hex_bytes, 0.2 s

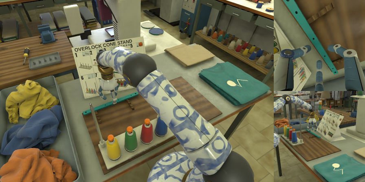R -146 665 630, 0 100 0, -53 0 -85, 54, tips 0 -35 146, 30 17 146, -30 17 146. Base. Camera 732, -1 70 72, 100 1 0

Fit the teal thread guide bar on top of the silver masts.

7F97F18C98008008009E2800800800800800800800800800800800800
